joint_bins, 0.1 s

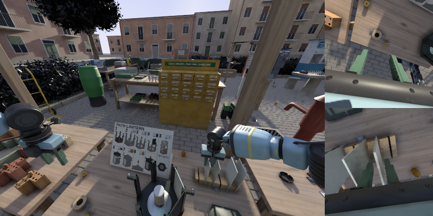R joints 101 34 -110 76 -89 68 -127, 555 -244 866, 1 -1 -100, 19 98 -1, 26. L joints 132 76 -114 109 96 -89 -150, 413 428 1051, 1 0 -100, -4 -100 0, 50. Torso joints 482. Base. Camera 150 3 1433, 88 3 -47, 4 -100 0

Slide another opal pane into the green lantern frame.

129 128 128 128 127 129 129 61 128 128 128 128 128 128 128 117 128 128 128 128
